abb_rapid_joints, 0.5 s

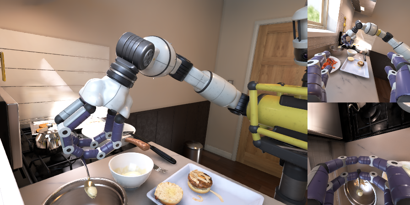R joints 115 13 -111 58 -84 75 36, 1010 -193 130, 44 -11 -89, -89 -15 -42, 0, tips 29 -13 210, 29 9 210, -29 14 211, -29 -14 211. L joints 30 85 -19 124 -21 35 -138, 600 310 247, 37 -92 -7, -88 -38 28, 202, tips 29 117 235, 29 -117 234, -29 -117 234, -29 117 234. Torso joints 502. Camera 1062 309 381, -50 -85 -19, -87 49 7
T_ROB_R: MoveAbsJ [115.3,13.1,-111.3,58.2,-84.2,75.5,36.3], vmax, fine, tool0;
T_ROB_R: g_MoveTo 0.0;
T_ROB_R: Set_thumb [29.5,-13.2,210.1];
T_ROB_R: Set_index [29.5,9.4,210.2];
T_ROB_R: Set_middle [-29.5,13.5,210.6];
T_ROB_R: Set_ring [-29.5,-13.6,210.6];
T_ROB_L: MoveAbsJ [30.2,85.2,-19.0,123.8,-21.4,35.3,-137.7], vmax, fine, tool0;
T_ROB_L: g_MoveTo 201.7;
T_ROB_L: Set_thumb [29.5,116.9,234.5];
T_ROB_L: Set_index [29.5,-116.9,234.5];
T_ROB_L: Set_middle [-29.5,-116.9,234.5];
T_ROB_L: Set_ring [-29.5,116.9,234.5];
Set_torso [502.3];

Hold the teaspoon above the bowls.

T_ROB_R: MoveAbsJ [119.6,7.0,-118.8,64.5,-95.6,77.4,47.7], vmax, fine, tool0;
T_ROB_R: Set_thumb [29.5,-11.4,209.2];
T_ROB_R: Set_index [29.5,7.7,209.8];
T_ROB_R: Set_middle [-29.5,11.2,209.6];
T_ROB_R: Set_ring [-29.5,-11.4,209.6];
T_ROB_L: MoveAbsJ [30.1,85.3,-19.0,123.8,-21.3,35.2,-137.7], vmax, fine, tool0;
